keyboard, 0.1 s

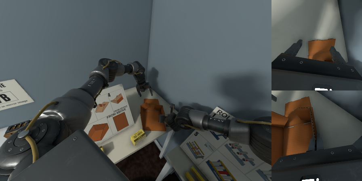R 204 578 434, 2 73 69, 100 1 -4, 2. L 93 552 654, 32 95 3, 92 -31 -24, 95. Base. Head 38 38. Camera 605, 0 61 79, 100 0 0

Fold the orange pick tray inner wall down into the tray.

R> x2 L> a5 f1 w6 k2 q3 z9
